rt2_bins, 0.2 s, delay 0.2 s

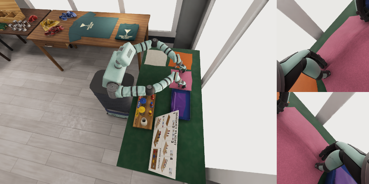R 735 44 13, -2 0 -100, 100 0 -2, 19, tips 13 23 105, 18 56 106, 3 54 105. L 732 239 13, -1 0 -100, -100 -1 1, 16, tips 13 -24 104, 18 -52 105, 4 -53 105. Base. Camera 517 -686 1129, -16 46 -87, 98 21 -6

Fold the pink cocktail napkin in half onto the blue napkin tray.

0 126 128 128 128 128 128 242 128 130 128 128 129 128 128 125 128 126 128 127 128 128 128 249 128 127 128 128 131 128 128 131 128 128 128 128
